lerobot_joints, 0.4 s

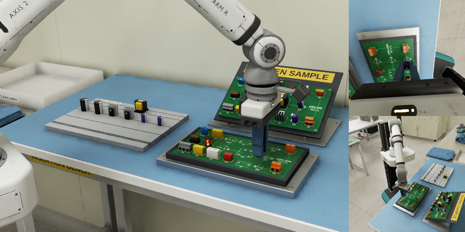R joints 25 47 87 0 46 41, 611 -254 78, -1 1 -100, -91 -41 1, 15. Torso joints 569. Base. Camera -53 -915 553, 51 76 -39, 82 -57 -5
{"j1.pos": 24.7, "j2.pos": 47.0, "j3.pos": 87.4, "j4.pos": 0.0, "j5.pos": 46.2, "j6.pos": 41.3, "grip.pos": 13, "t1.pos": 569.3, "forward.pos": 0.0, "left.pos": 0.0, "turn_left.pos": 0.0}

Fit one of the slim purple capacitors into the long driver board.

{"j1.pos": 24.7, "j2.pos": 47.6, "j3.pos": 87.6, "j4.pos": 0.0, "j5.pos": 45.3, "j6.pos": 41.4, "grip.pos": 0, "t1.pos": 569.4, "forward.pos": -0.2, "left.pos": 0.0, "turn_left.pos": 0.0}
